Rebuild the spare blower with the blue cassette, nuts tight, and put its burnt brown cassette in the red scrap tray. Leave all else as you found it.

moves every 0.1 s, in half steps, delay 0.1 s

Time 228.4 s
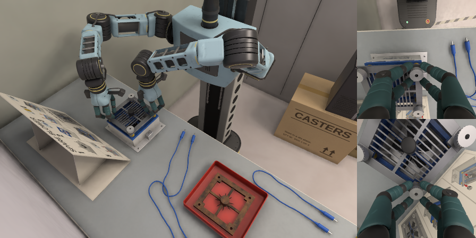C552 R422674394500600500499500400012t519486631i519514631m481514631r481486631e411626470 L465674399500600500575500434012t519514631i519486631m481486631r481514631e535594380

R502498502500508500500 L504498500500508500500
R502498502500512500500t500505500m500495500 L504500500500510500500t500495500m500505500r500495500
R504498500500514500500t500505500i500495500m500495500r500505500 L502500500500514500500t500495500i500505500m500505500r500495500
R502498500500520500500t500505500i500495500m500495500r500505500 L502500500500520500500t500495500i500505500m500505500r500495500
R502498500500532500500t500505500i500495500m500495500 L502498500500534500500i500505500m500505500r500495500
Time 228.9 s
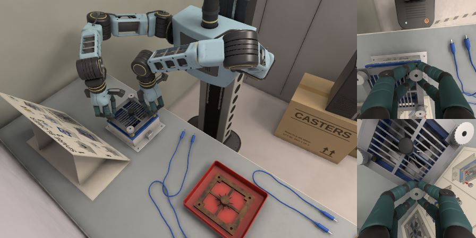C552 R422673394500600500493500400001t519492631i519509631m481508631r481491631e412625470 L465674399500600500571500429000t519508631i519492631m481491631r481509631e535594380

R502498502500570500500t500502499i500497499m500497499r500502499 L502500502500570500500t500497498i500504498m500505498r500495498
R502500502500608500500t500506497i500492496m500492496r500508496 L502500502500608500500t500493497i500510496m500510496r500490496
R502500502500636500500t500507497m500492497r500508497e504486498 L502500502500636500500t500492496i500512494m500512494r500488494
R502498502500648500500i500491496m500491496r500509496 L502498502500648500500t500492497i500513494m500512494r500487494
R502498502500654500500t499508497i500490496m500490496r500510496 L504500502500652500500t500491496i500514493m500513493r500486493e500536470
